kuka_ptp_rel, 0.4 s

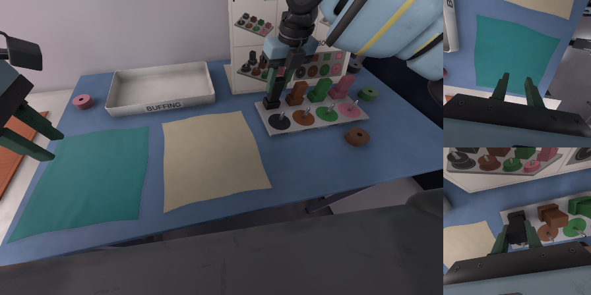R joints 126 37 -81 87 92 -101 46, 577 -218 80, 0 0 -100, 7 -100 0, 32. L joints 133 60 -75 124 109 -107 -20, 402 266 139, 0 0 -100, -100 -5 0, 34. Torso joints 326. Base. Camera 209 -10 363, 54 -7 -84, -14 -99 0

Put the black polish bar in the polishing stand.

R: PTP_REL {A1 -2.26, A2 0.49, A3 -0.49, A4 1.05, A5 -1.56, A6 1.94, A7 0.26}
R: GRIP(0.1)
